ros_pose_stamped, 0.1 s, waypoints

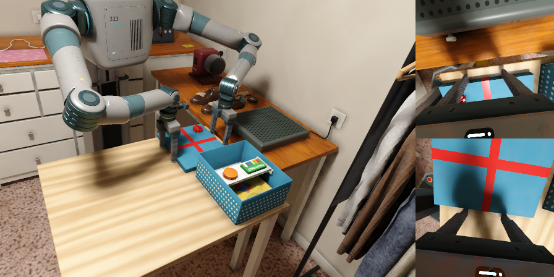R 435 -14 22, 1 4 -100, 97 -24 0, 98. L 497 242 22, -1 -4 -100, 97 -23 0, 99. Base. Camera 1178 -658 765, -53 64 -56, 71 69 12
right_pose: {position: {x: 0.4346, y: -0.0140, z: 0.0220}, orientation: {x: -0.786, y: -0.618, z: -0.014, w: 0.013}}
right_gripper: {position: 0.0985}
left_pose: {position: {x: 0.4969, y: 0.2423, z: 0.0221}, orientation: {x: 0.785, y: 0.619, z: -0.016, w: 0.012}}
left_gripper: {position: 0.0989}
base: {forward: 0.0000, left: 0.0000, turn_left: 0.000}

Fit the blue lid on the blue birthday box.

right_pose: {position: {x: 0.4358, y: -0.0114, z: 0.0322}, orientation: {x: -0.786, y: -0.618, z: -0.020, w: 0.016}}
left_pose: {position: {x: 0.4960, y: 0.2385, z: 0.0330}, orientation: {x: 0.785, y: 0.619, z: -0.021, w: 0.017}}
base: {forward: -0.0001, left: 0.0000, turn_left: 0.001}
